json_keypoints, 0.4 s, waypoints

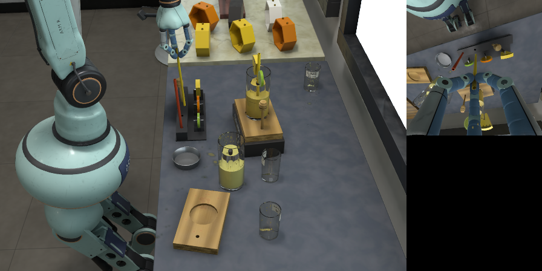R 239 116 259, 5 -5 -100, 73 69 0, 4, tips 0 -9 146, 9 5 145, -9 6 146. Base. Camera 306 -1176 997, 0 78 -63, 100 -3 -4
{"arm": {"points": [233.2, 121.9, 378.5, 230.5, 107.6, 258.9, 247.7, 123.8, 258.9], "thumb": [0.0, -8.7, 146.2], "index": [8.9, 5.2, 145.1], "middle": [-8.9, 5.8, 146.0]}, "base": [0.0, 0.0, 0.000]}

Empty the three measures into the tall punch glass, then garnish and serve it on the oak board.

{"arm": {"points": [299.0, 69.0, 409.5, 295.1, 59.2, 289.5, 312.0, 70.0, 289.8], "thumb": [0.0, -4.1, 144.3], "index": [5.5, 2.9, 143.3], "middle": [-3.1, 1.6, 143.0]}, "base": [-0.5, -0.1, 0.000]}
